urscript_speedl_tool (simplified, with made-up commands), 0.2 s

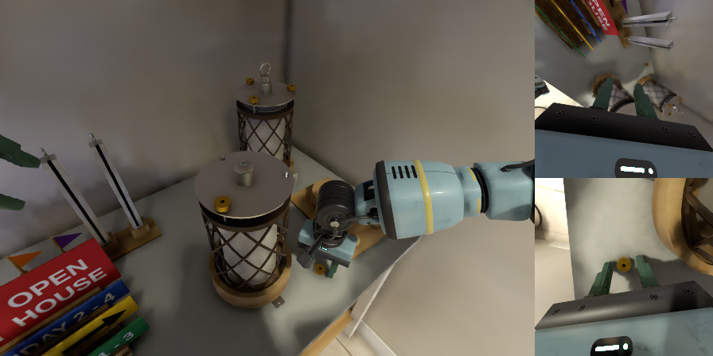R 124 556 321, 0 100 -1, -89 0 46, 42. L -264 180 203, -4 87 49, 7 -49 87, 36. Base. Head -12 41. Camera 1357, 0 66 75, 100 0 0

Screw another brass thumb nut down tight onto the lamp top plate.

right: speedl(in_tool([0.002, 0.004, 0.024, 0.00, 0.00, 0.00]), a=5)
right: rq_move(157)
left: speedl(in_tool([0.000, 0.000, 0.000, 0.00, 0.00, 0.00]), a=5)
left: rq_move(170)
set_base([0.000, 0.000, 0.00])
set_head([0.00, 0.00])
